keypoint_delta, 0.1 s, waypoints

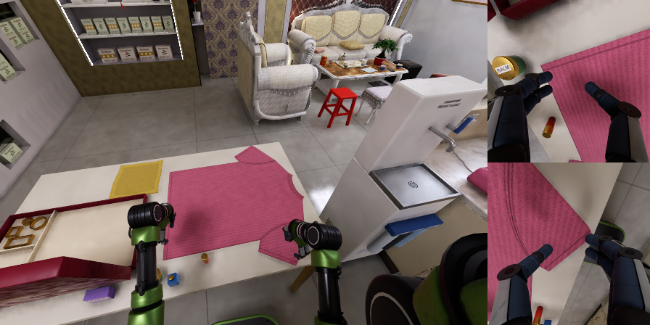R 195 775 293, 0 100 0, 51 0 -86, 50, tips 0 -34 146, 12 33 147, -12 33 147. L -310 757 339, -12 99 -9, 20 11 97, 49, tips 0 34 145, 12 -32 147, -12 -32 147. Base. Head -9 46. Camera 851, 0 72 70, 100 0 0

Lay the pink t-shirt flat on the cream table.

R502506498500500507498500495t500500500i500500500m500500500 L495515474514498518522507507t500500500i500500500m500500500 B500500500 E501500
